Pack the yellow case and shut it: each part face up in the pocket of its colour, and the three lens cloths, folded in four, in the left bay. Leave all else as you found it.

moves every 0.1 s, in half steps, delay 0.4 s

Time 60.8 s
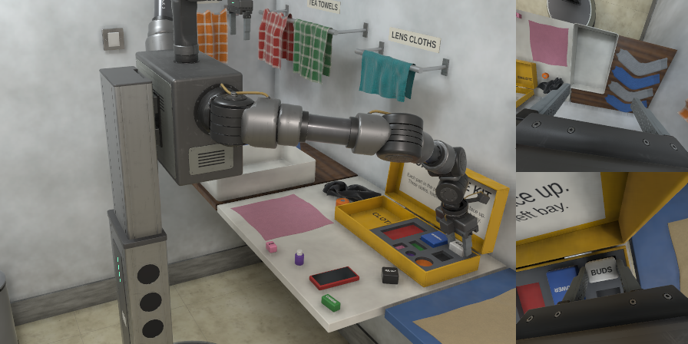C523 R642705595528595515545500411049e580607552 L480586754500600500456500590110e422521727

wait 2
R491484495
R480468491
R459458484
R440464480
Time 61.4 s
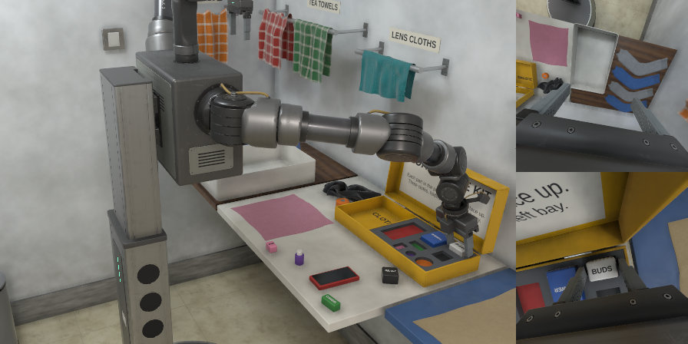C523 R642705595527595514545500411059e580607552 L480586754500600500456500590110e422521727

R444472482e494466446
R459482486
R478492494
hold
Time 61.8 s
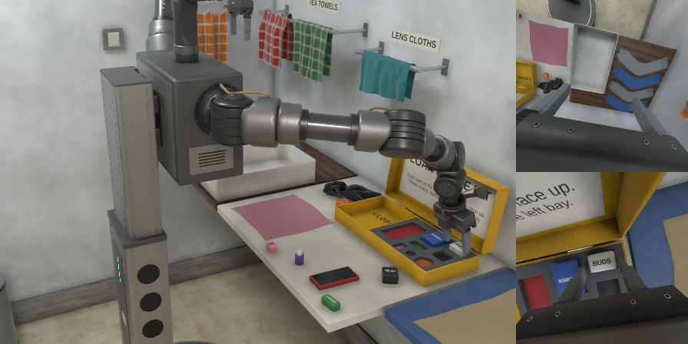C523 R638700593527595514545500411059e579603546 L480587754500600500456500590110e422521727

R500500500500500500500
hold
hold
R487500495499506502505
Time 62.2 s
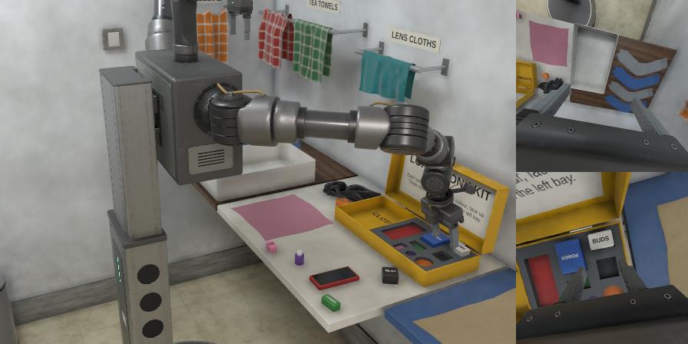C523 R629696590527595514545500411059e578598538 L480586753500600500456500590110e422520727

R474500490500514504500
R460500485499522506500
R453500478498528508500
R447500477500530509500
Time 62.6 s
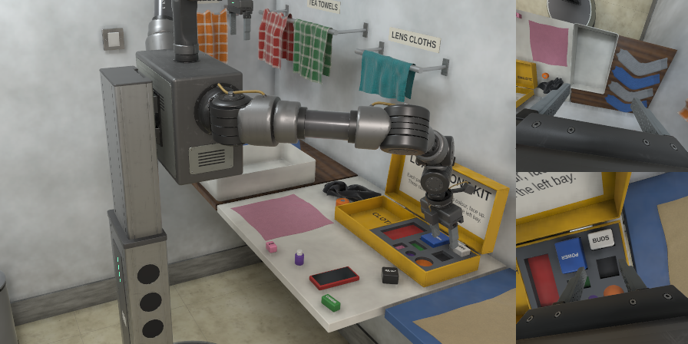C523 R629696590527595514545500411059e578598538 L480586754500600500456500590110e422520727

R445500476500532509500
R445500476499532511500
R446500479497530510500
R446500479497530510500e495492488
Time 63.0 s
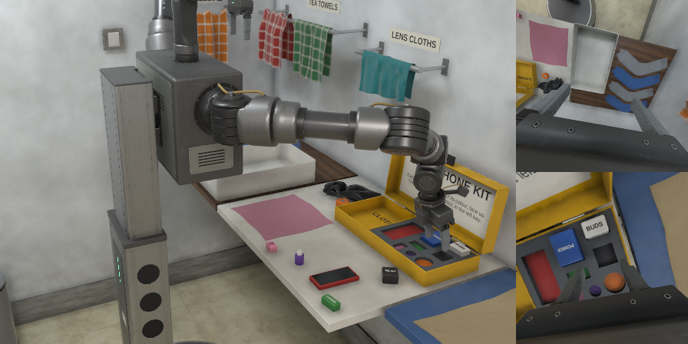C523 R621696587525596510533501405064e577597535 L480586754500600500456500590110e422520727

R446502479498530508500
R448504478500530509500
R448512478500528509500
R444528478499520506500
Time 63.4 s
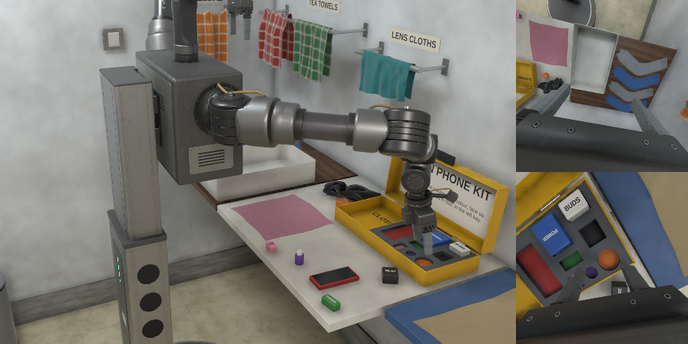C523 R610696582521598504511502401064e576597530 L480586754500600500456500590110e422520727

R443542479498508503500
R453542482
R468532487
R483518493
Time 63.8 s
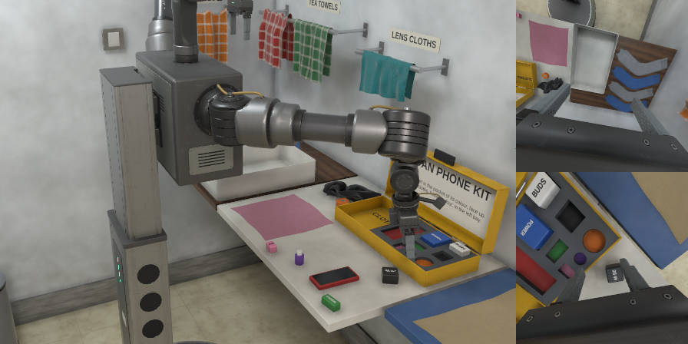C523 R599697578515599499490501401064e575598528 L480586754500600500456500590110e422521726

hold
hold
hold
hold
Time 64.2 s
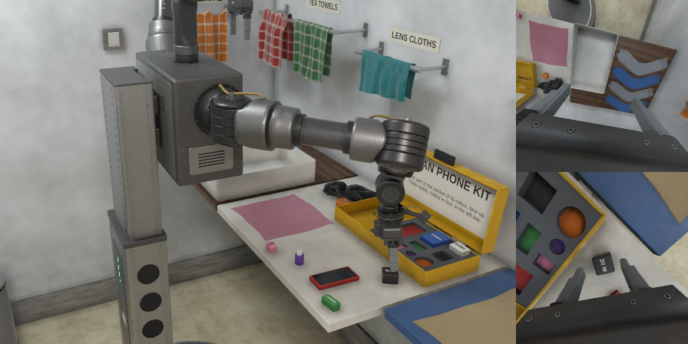C523 R590705574514599498486500401064e574603525 L480586754500600500456500590110e422521726

hold
R502500501
hold
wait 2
R500510500
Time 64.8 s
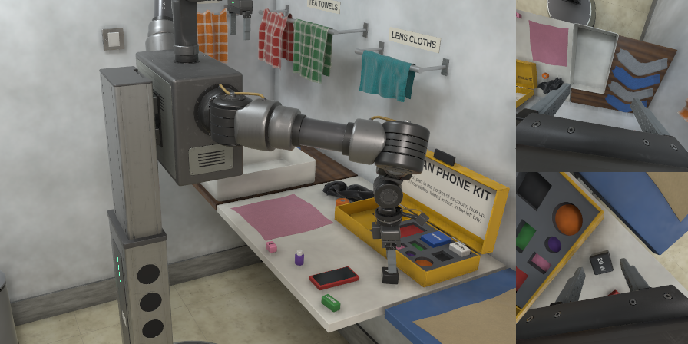C523 R589705574514599498486500401064e574603525 L480586754500600500456500590110e422521727

R498520499
R498534499
R501540498
R500536500e501520510
R500524500e501512510
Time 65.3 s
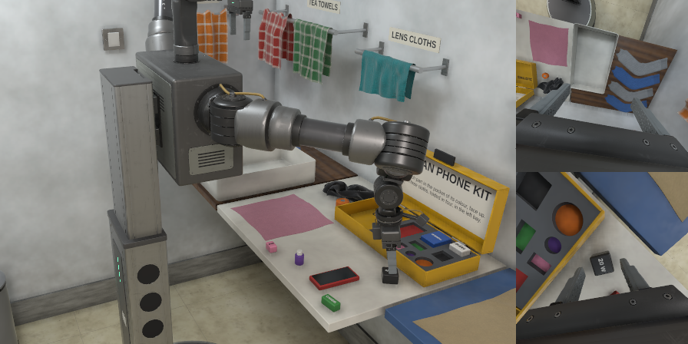C523 R589707574514599498486500401064e574603525 L480586754500600500456500590110e422521727

R500512500e502502505
hold
hold
hold
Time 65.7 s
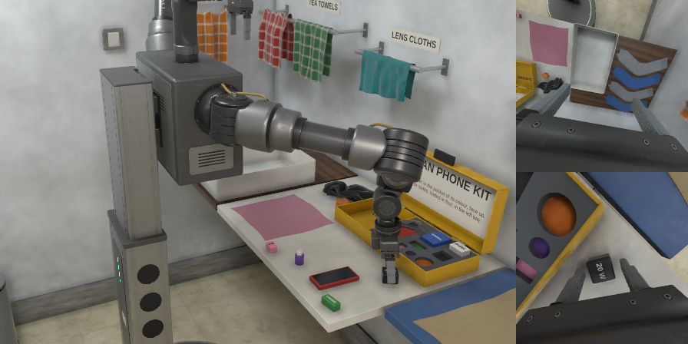C523 R590714574514599498486500401064e575608526 L480586754500600500456500590110e422521727

R500500500500500500493
hold
R499500502500500500493
R500500500500500500493
R500500500500500500493
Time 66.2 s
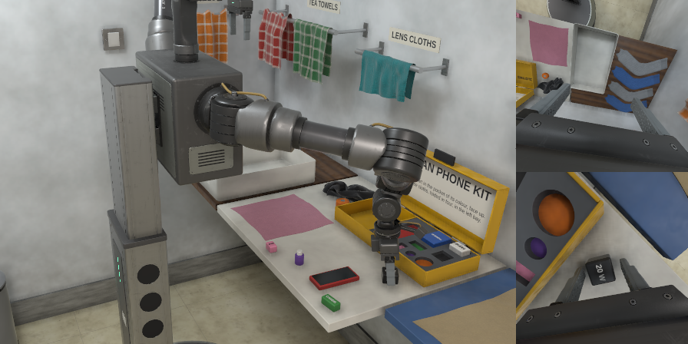C523 R589715574514599498486500401064e575608527 L480586754500600500456500590110e422521727

R500500500500500500493
R500500500500500500493
R500498500500500500493
hold
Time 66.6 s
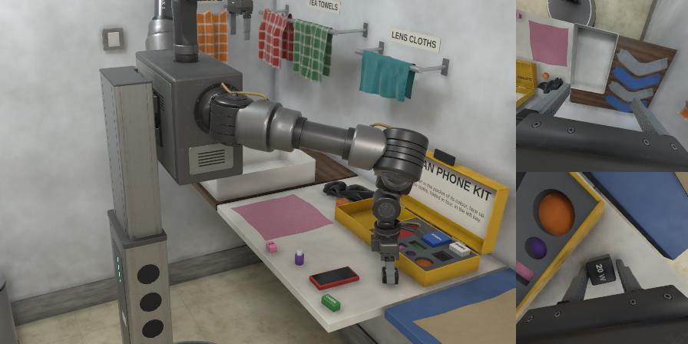C523 R589715574514599498486500401050e575608527 L480586754500600500456500590110e422521727

hold
R500500500500500500493
R500500500500500500504
hold
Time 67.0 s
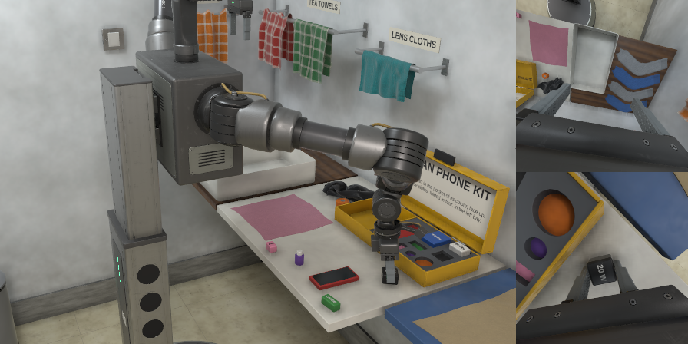C523 R589715574514599498486500401041e575608527 L480586754500600500456500590110e422521727

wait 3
R500482500
R500462500
R500440500
R502428501
R513428505500496500500
R526438510500490500500
R545462514500480500500
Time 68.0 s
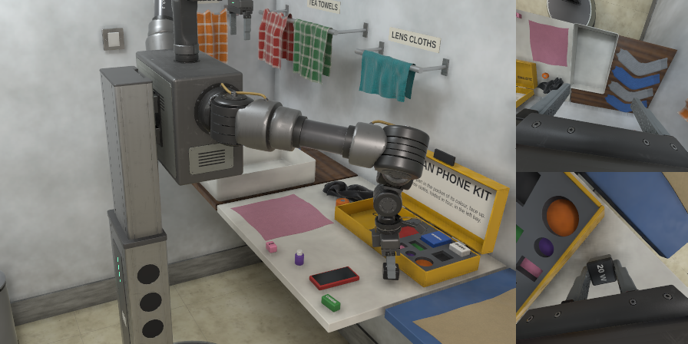C523 R590710574514599498486500401041e575606526 L480586754500600500456500590110e422521727

R558482519500472500500
R570494523500466500500e511490534
R573498525500466500500
R575500526500466500500
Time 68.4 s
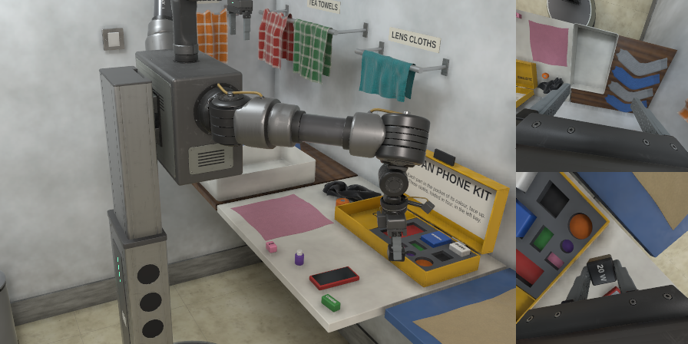C523 R593696576514599499491500400041e574598524 L480586754500600500456500590110e422521727

R573502525501466498500
R573502525501466498500
R570504523501466498500
R563510522500470500500
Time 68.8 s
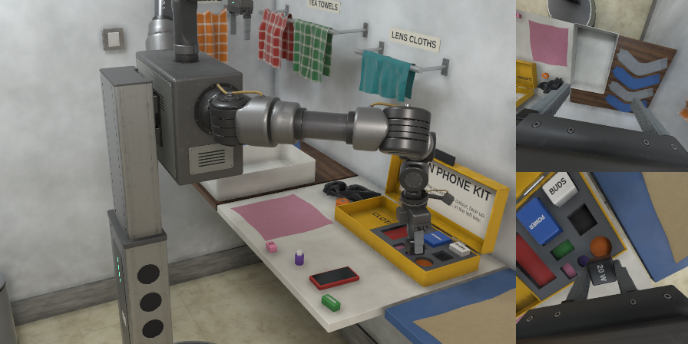C523 R607695580513599502514500401041e576596530 L480586754500600500456500590110e422520727

R554518519498474499500
R533526511
R511530504501494498500
R501520498
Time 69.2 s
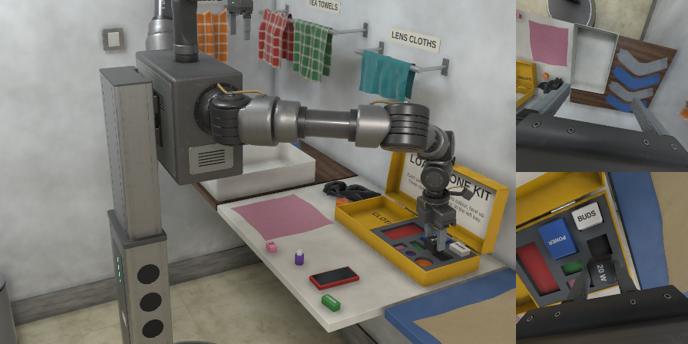C523 R622696585512599506537501407041e578597539 L480586754500600500456500590110e422521727

hold
hold
hold
hold
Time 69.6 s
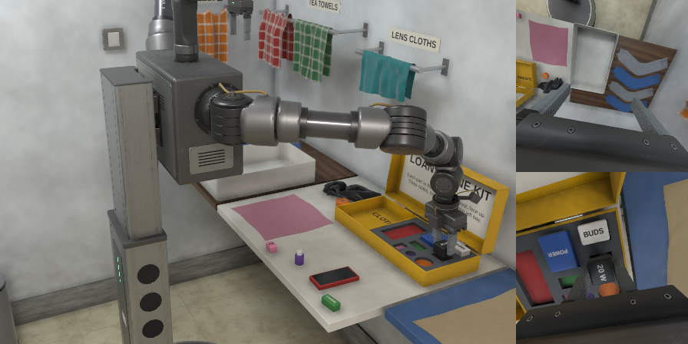C523 R627702587512599507546500411041e579601547 L480587754500600500456500590110e422521727

R500502500
R500506500
R500510500
R500510500
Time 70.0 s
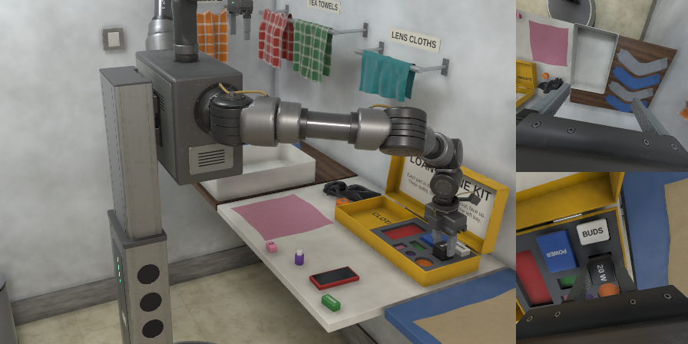C523 R628702587512599507546500411041e579602546 L480586754500600500456500590110e422521727

R499510502
R499510502
R500510500
R500506500
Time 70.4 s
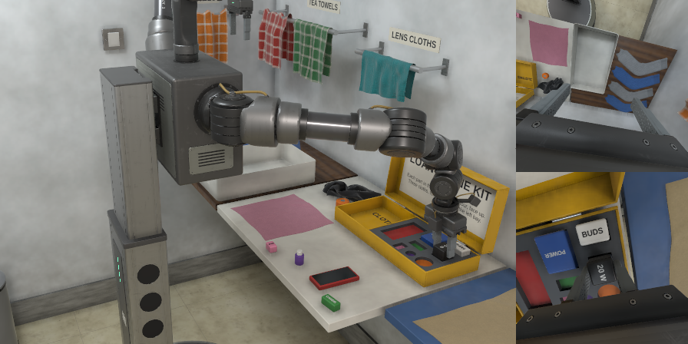C523 R628703587512599507545500411041e579603547 L480586754500600500456500590110e422521727

R500502500
hold
hold
R500500500500500500513
